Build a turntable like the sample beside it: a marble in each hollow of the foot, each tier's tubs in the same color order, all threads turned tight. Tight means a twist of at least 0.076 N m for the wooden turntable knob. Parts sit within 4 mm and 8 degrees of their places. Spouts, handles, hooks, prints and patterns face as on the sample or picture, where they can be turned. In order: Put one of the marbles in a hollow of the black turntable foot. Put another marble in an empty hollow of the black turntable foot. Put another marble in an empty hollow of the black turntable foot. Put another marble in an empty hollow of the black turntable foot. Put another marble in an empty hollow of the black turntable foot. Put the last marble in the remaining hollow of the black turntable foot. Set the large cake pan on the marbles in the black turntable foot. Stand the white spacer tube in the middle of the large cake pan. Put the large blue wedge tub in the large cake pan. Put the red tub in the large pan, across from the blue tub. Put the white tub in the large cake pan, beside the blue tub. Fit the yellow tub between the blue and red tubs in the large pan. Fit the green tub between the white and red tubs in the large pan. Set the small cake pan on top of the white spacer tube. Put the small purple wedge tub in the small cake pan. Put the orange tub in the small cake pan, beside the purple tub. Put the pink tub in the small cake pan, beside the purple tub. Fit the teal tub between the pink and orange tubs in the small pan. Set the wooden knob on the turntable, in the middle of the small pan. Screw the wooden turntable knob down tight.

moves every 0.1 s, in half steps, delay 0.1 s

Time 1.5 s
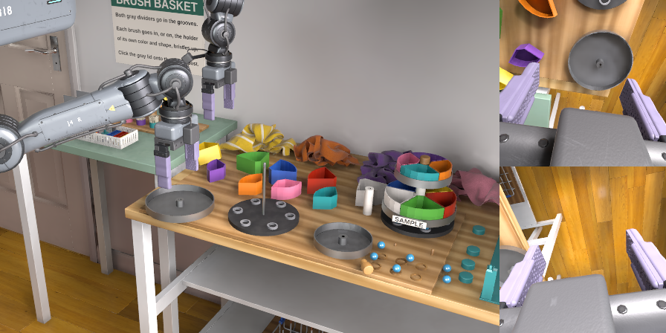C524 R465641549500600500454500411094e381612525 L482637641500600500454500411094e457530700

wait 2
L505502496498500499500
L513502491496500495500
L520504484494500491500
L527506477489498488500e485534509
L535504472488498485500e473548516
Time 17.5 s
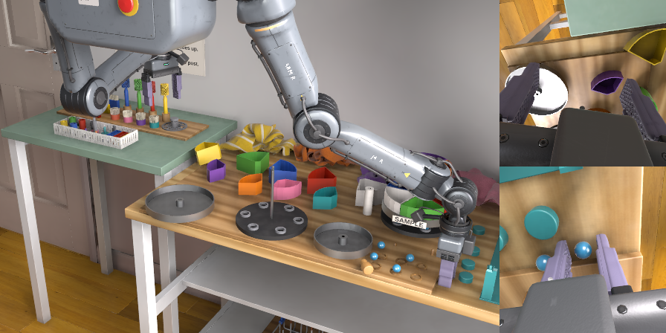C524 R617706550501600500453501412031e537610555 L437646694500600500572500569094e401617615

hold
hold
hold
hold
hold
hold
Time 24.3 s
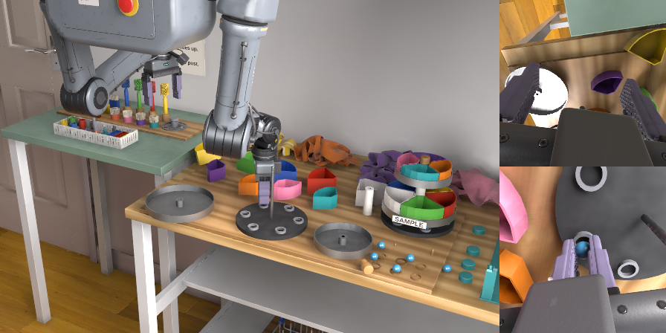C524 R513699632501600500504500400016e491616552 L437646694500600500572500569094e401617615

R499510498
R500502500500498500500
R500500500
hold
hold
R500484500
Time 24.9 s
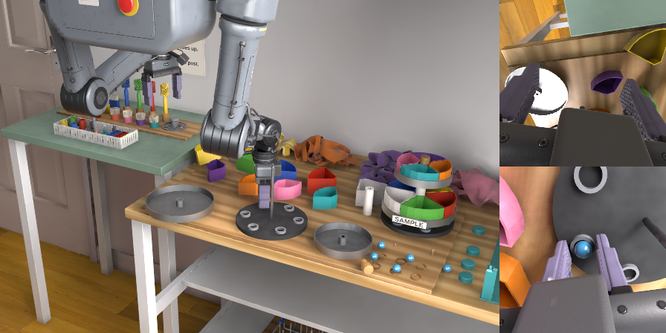C524 R513700632500600501505501400031e490616552 L437646694500600500572500569094e401617615

R506466501
R522456505
R543456509500498500500
R571470515500496500500
R592490516498494501500
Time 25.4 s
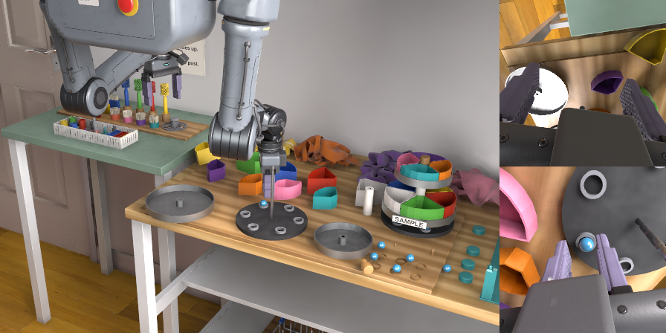C524 R519690633500600501506501400031e497617552 L437646694500600500572500569094e401617615

R602498505500492500500
R600500486500492500500
R595502462499492498500
R588500447499492498500
R581500435500492500500
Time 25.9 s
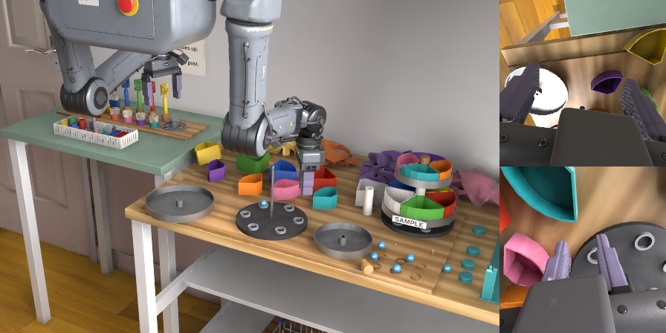C524 R547690629500600500513500401031e502617554 L437646694500600500572500569094e401617615

R576500428500492500500
R569500424500492500500
R567500420500492500500
R566500419499492498500
R564500417499492498500
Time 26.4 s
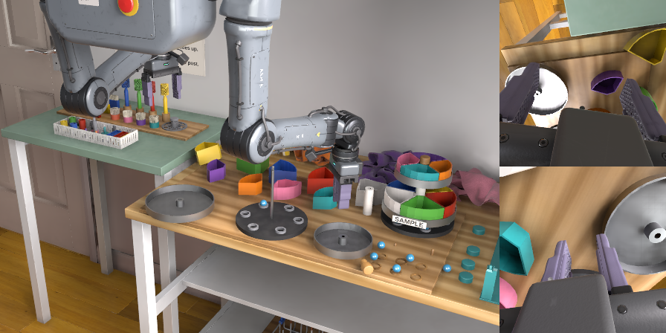C524 R567690609500600500521500402031e502618548 L437646694500600500572500569094e401617615

R563500419500492500500
R561502420500492500500
R559502427500492500500
R551506436499494498500
R531514459499496498500
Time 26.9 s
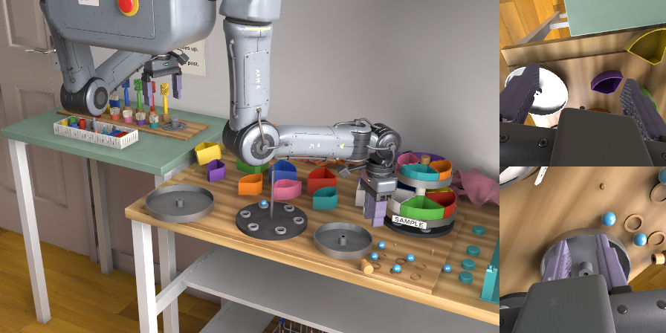C524 R584690587500600500528500404031e505618548 L437646694500600500572500569094e401617615

R513522482
R506516495
hold
hold
hold
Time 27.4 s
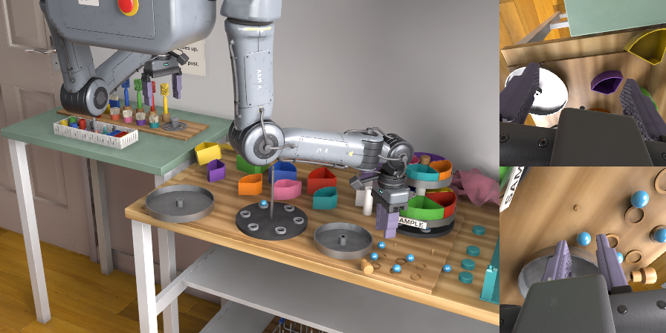C524 R587693583500600500530500404031e506618548 L437646694500600500572500569094e401617615

R498510501
R500522500
R500532500
R500538500
R500532500
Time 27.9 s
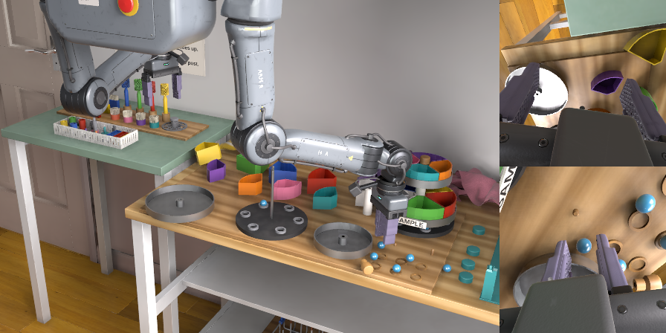C524 R587700583500600500530500404031e508617549 L437646694500600500572500569094e401617615

R500520500
R500508500
R498502501500498500500
hold
R499500498500500500469
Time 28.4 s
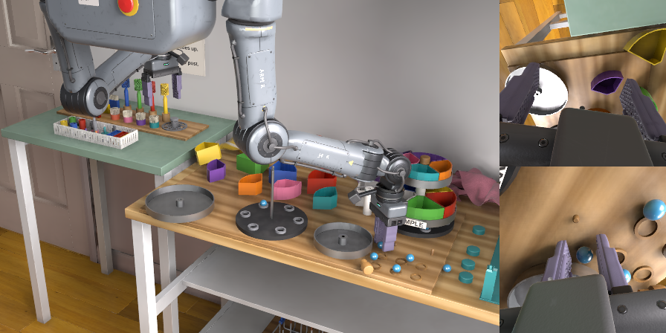C524 R587703583500600500530500405031e508617550 L437646694500600500572500569094e401617615

hold
R500502500
hold
hold
hold
hold
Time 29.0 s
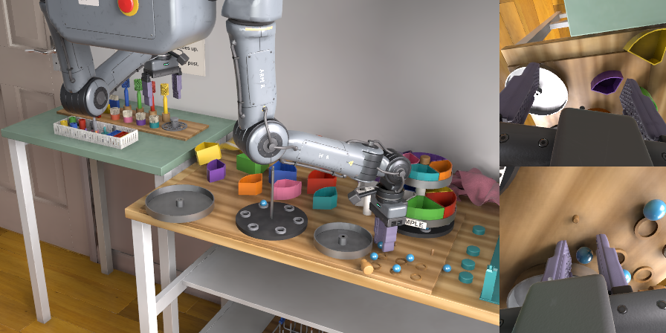C524 R587703583500600500530500405031e508617550 L437646694500600500572500569094e401617615

hold
hold
hold
hold
hold
R500484500
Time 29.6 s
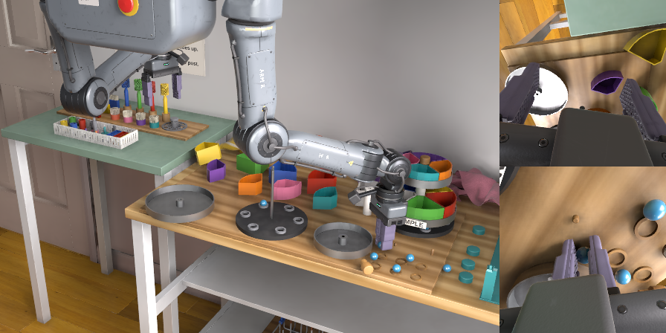C524 R587703583500600500530500405016e508617550 L437646694500600500572500569094e401617615

R499464498
R493438501
R483418504
R461416503
R440426505
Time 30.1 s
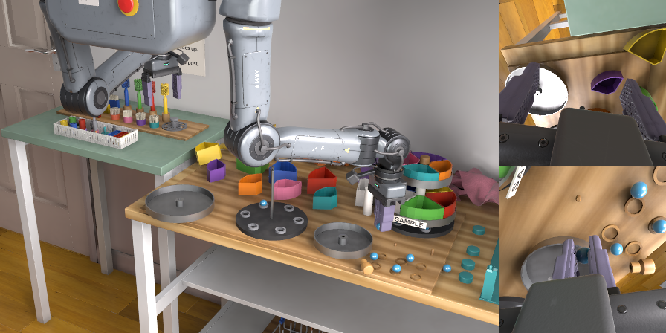C524 R583685583501600500530500405016e501618545 L437646694500600500572500569094e401617615

R418448507
R407468508
R399486509
R398498510
R398502510
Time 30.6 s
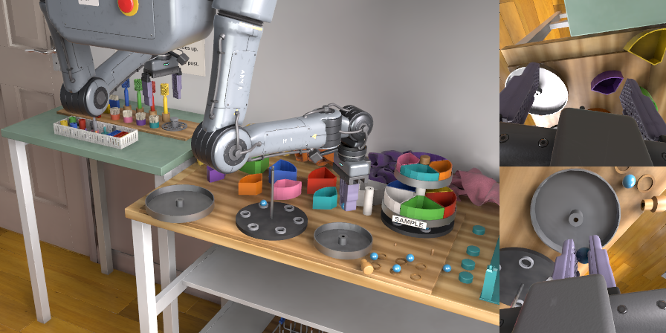C524 R560677585501600500530500405016e489615533 L437646694500600500572500569094e401617615

R399500512
R399500515
R401500518
R402500525
R404500534
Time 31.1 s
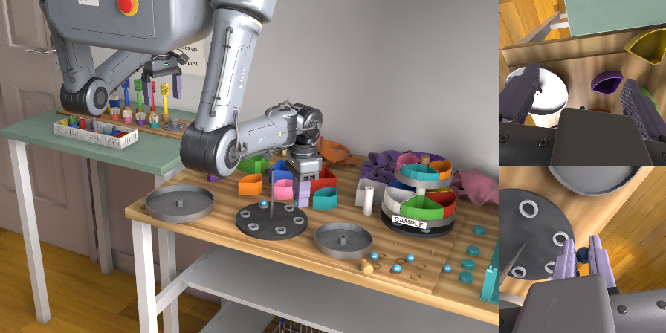C524 R529677590501600500530499405016e488609512 L437646694500600500572500569094e401617615

R409500543
R415500553
R430502569
R447506584
R459524587
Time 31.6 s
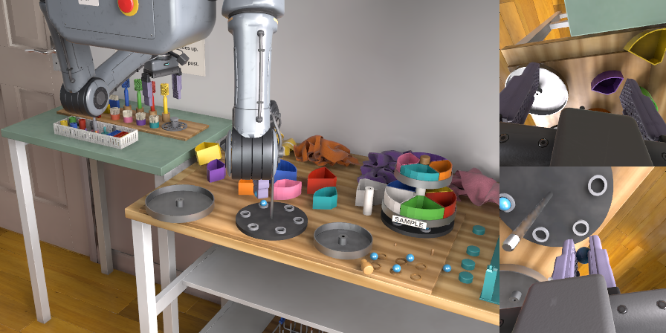C524 R509678604501600500530499405016e503611513 L437646694500600500572500569094e401617615

R466546579
R478568556
R490580532
R496566514
R498542504
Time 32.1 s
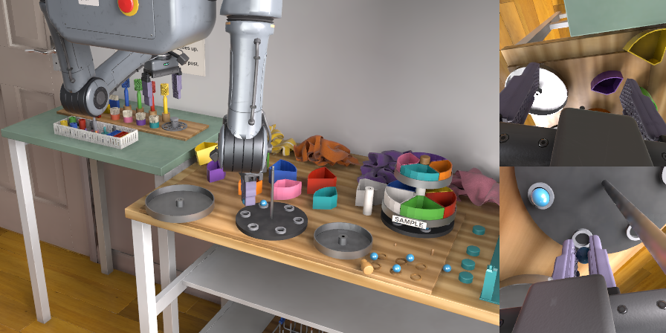C524 R502694619500600499530499405016e499616532 L437646694500600500572500569094e401617615

R503520500
R502506499
hold
hold
R502508499
R502514499500502500515
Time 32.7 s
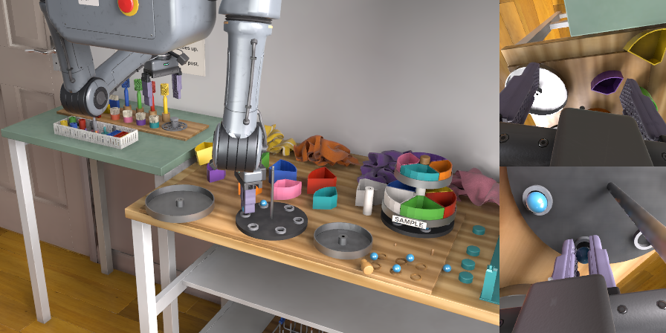C524 R502698619500600500530500405016e496617534 L437646694500600500572500569094e401617615

hold
R500502500
hold
hold
hold
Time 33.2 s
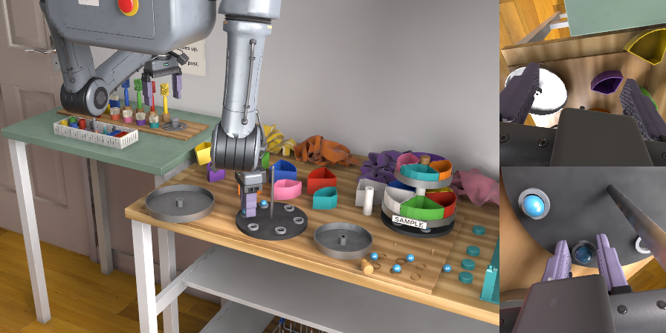C524 R502700619500600500529500404031e496617535 L437646694500600500572500569094e401617615

R500484500
R498464501
R493440511
R486426521500502500500
R474444541500506500500
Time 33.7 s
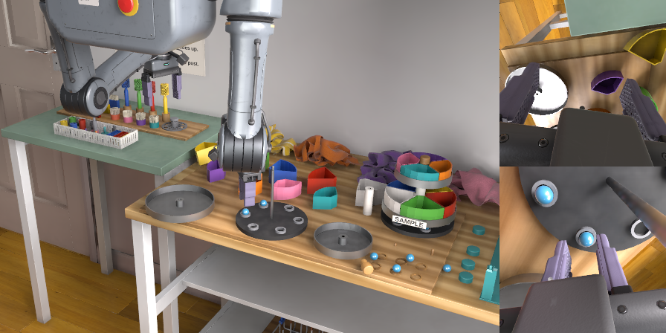C524 R500688622500600500529500404031e501617534 L437646694500600500572500569094e401617615

R470474558500510500500
R487494570498512501500
R521504573500514500500
R557508564500514500500
R583508552500512500500
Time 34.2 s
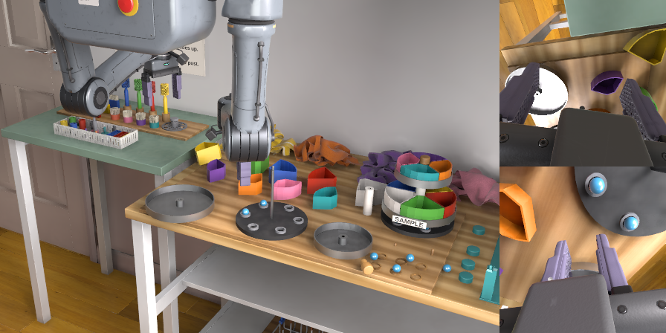C524 R500685638500600500519500402031e501618548 L437646694500600500572500569094e401617615

R595508531500512500500
R598506513500514500500
R595508487500514500500
R593508466502512499500
R589508448502512499500
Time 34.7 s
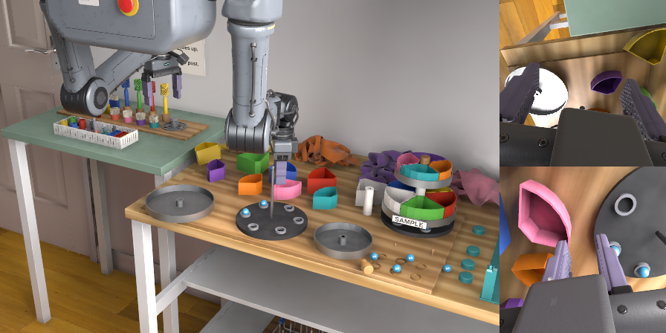C524 R529688640500600500505500400031e502617557 L437646694500600500572500569094e401617615

R589508441500514500500
R585508437500514500500
R582508436500514500500
R580508433499512498500
R581506432499512498500
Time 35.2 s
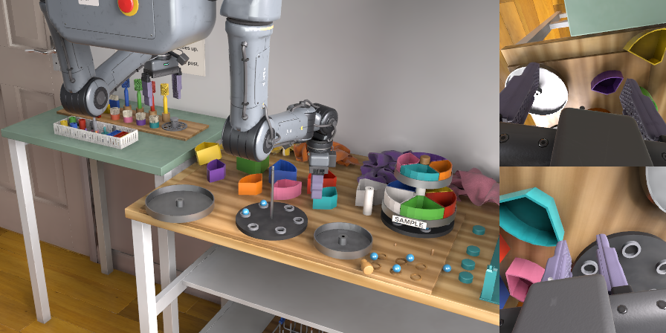C524 R550690625499600500493500400031e502617552 L437646694500600500572500569094e401617615

R580508430500514500500
R578508432500514500500
R578508432499512498500
R578506432500512497500
R577506430502514499500
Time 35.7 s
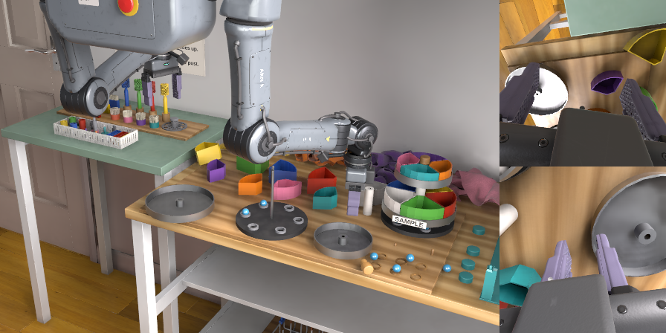C524 R573692605500600500481500402031e504617550 L437646694500600500572500569094e401617615

R577508430500514500500
R580508430499512498500
R580506430499512498500
R577506430500514500500
R577508430500514500500
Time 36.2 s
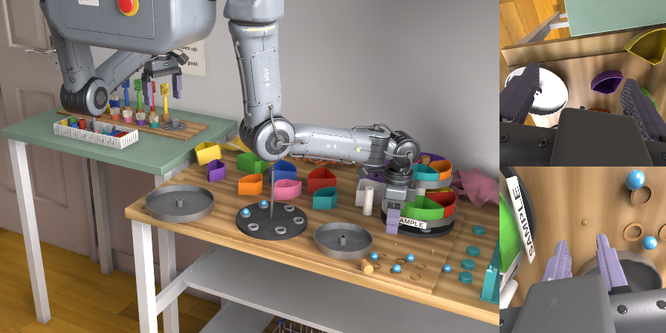C524 R594694585500600500468500405031e512617553 L437646694500600500572500569094e401617615

R577508430499512498500
R577506430499512498500
R577506430500512500500e571482489
R572506437500512500500
R555504450500510500500
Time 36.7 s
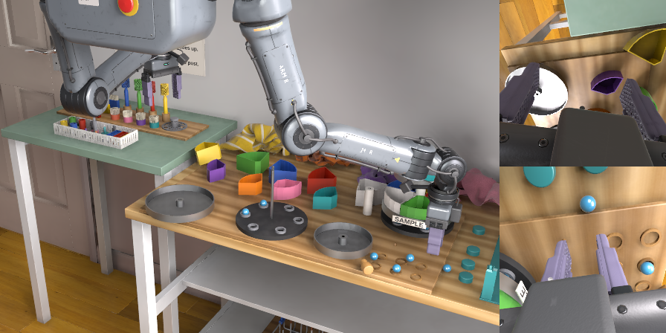C524 R616696566500600500457500410031e529613553 L437646694500600500572500569094e401617615

R533502471500506500500
R514502486
hold
hold
R498510501
